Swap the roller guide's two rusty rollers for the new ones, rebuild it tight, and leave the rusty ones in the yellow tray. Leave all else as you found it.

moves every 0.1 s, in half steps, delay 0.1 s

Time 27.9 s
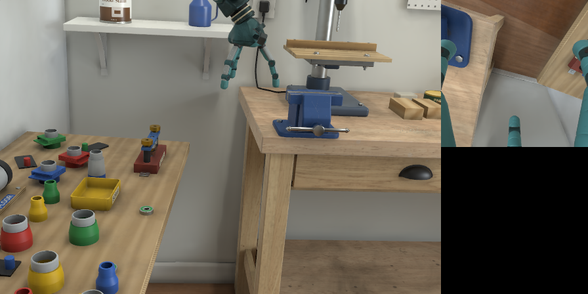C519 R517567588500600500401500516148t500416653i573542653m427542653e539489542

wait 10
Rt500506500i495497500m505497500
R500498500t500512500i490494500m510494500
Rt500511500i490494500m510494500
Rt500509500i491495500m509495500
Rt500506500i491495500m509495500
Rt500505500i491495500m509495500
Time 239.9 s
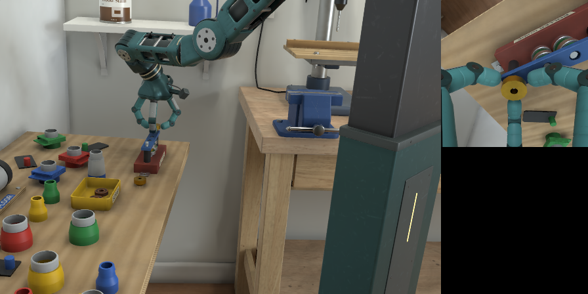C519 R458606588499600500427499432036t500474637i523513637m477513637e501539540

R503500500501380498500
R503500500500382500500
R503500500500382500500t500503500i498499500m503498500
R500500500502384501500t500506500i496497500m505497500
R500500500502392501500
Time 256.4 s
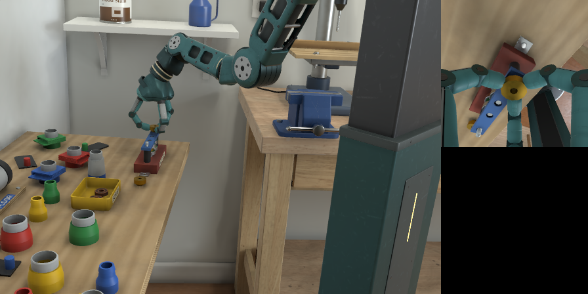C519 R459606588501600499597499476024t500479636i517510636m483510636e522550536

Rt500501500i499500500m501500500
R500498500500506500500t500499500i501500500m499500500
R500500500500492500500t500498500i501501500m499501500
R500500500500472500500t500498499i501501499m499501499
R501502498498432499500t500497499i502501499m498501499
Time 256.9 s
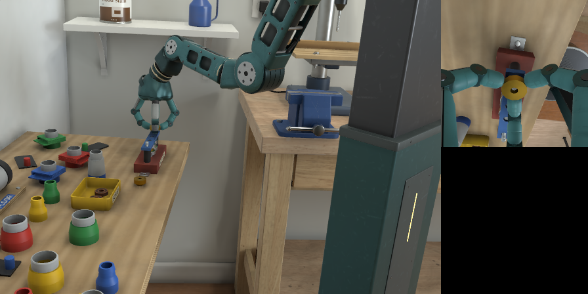C519 R458606588500600500594500466028t500477636i519511636m481511637e522551535

R500502500500400500500t500497500i503502500m497502500
R499500502500384500500t500498500i502501500m498501500
R500498503500380500500
R499498502502380501500i501501500m498501500
R499500502503382502500t500500501
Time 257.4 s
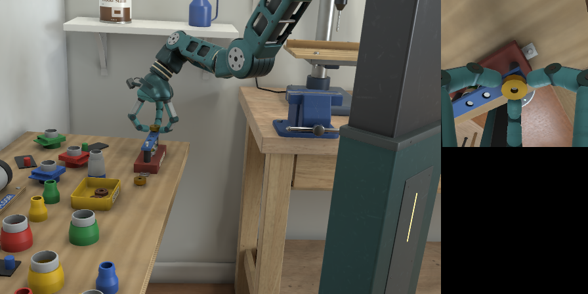C519 R459606588500600501585499553034t500474635i522512636m479512636e517545545

R497500500503382502500
R498498499504382501500
R500498500504382501500
R500500500506380499500
R498498499506382499500
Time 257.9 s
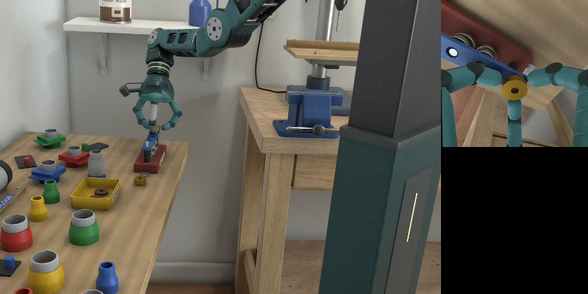C519 R459606588496600504481496598036t500474636i523513636m477513636e501527558

R497498498507382497500
R500500497505382496500
R500500497505380494500
R500500500505380494500
R500500500505382494500
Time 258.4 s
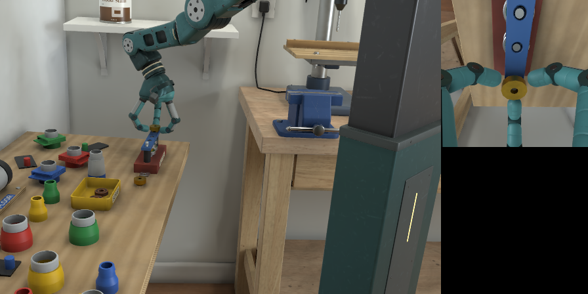C519 R458606588496600503404495527036t500474636i523513636m477513636e492523553

R501500498502382494500
R501500498502380494500
R501502498502382494500
R501502498501382496500
R501500498499382494500
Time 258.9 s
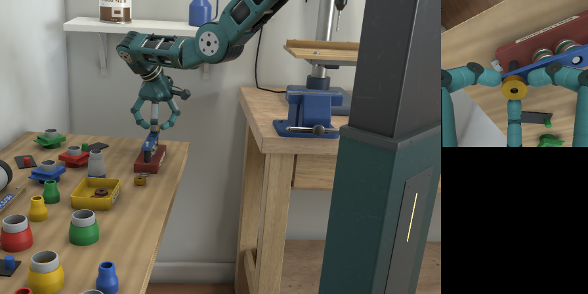C519 R458606588498600501424499435036t500474636i523513636m477513636e499537542

R503500500500380497500
R503500500500382500500
R503500500500384500500t500505500i497498500m504498500
R500500500500386500500i496498500
R502500501502400501500t500505500m504498500
